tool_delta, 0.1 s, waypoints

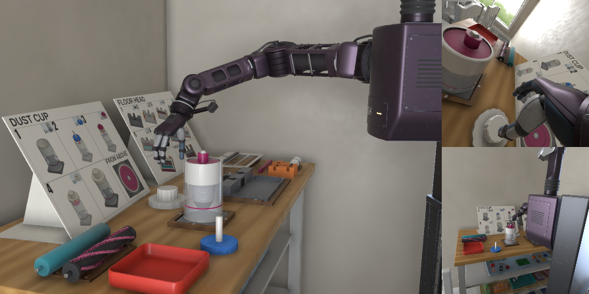R -128 249 1226, 0 100 1, -63 0 -78, 61, tips 13 2 104, 20 75 105, 6 76 105, -9 34 53, -18 33 49. Base. Camera 381, 0 18 98, 100 0 0

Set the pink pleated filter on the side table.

R549513434500501532499t500500500i500500500m500500500r500500502l500500500 B501500500
